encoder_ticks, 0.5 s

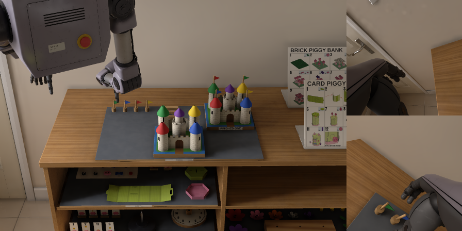R joints 6 9 67 -17 -43 43, 493 -398 108, 0 0 -100, 84 -54 0, 63, tips 15 7 124, 24 86 125, 5 86 125, -11 40 66, -27 38 59. L joints 53 -23 8 136 33 -134, 616 -95 184, 0 0 -100, -100 0 0, 96, tips 15 12 123, 26 -105 124, 5 -106 125, -16 -106 122, -40 -102 103. Torso joints 709. Base. Camera -1432 425 1251, 74 -43 -52, -51 -86 -1
2119,2147,2805,1860,1560,2539,63,15,7,124,24,86,125,5,86,125,-11,40,66,-27,38,59,2652,1782,2139,3598,2428,518,96,15,12,123,26,-105,124,5,-106,125,-16,-106,122,-40,-102,103,709,0,0,2048

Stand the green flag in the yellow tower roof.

2150,2145,2762,1868,1583,2519,63,15,7,124,24,85,125,5,86,125,-11,40,66,-27,38,59,2653,1782,2139,3599,2428,517,96,15,12,123,26,-105,124,5,-106,125,-16,-106,122,-40,-102,103,709,0,0,2048
